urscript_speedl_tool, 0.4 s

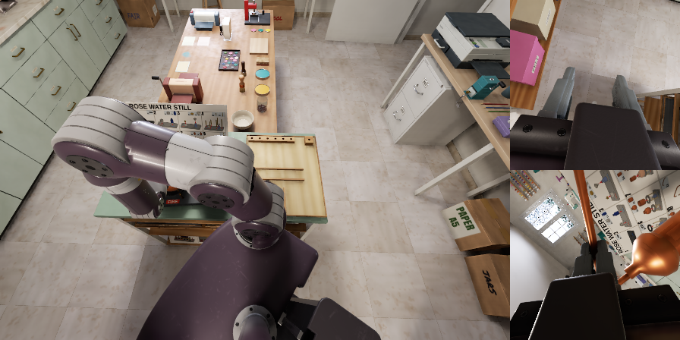R -278 558 399, -6 30 95, -40 87 -30, 9. L -563 634 -156, -70 71 0, -1 -1 100, 52. Base. Head -55 60. Camera 878, 0 86 50, 100 0 0

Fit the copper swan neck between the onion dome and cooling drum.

speedl(in_tool([0.011, 0.021, 0.008, 0.00, 0.00, 0.00]), a=5) # right
rq_move(255) # right
speedl(in_tool([0.000, 0.000, 0.000, 0.00, 0.00, 0.00]), a=5) # left
rq_move(115) # left
set_base([0.000, 0.000, 0.000])
set_head([0.00, 0.00])
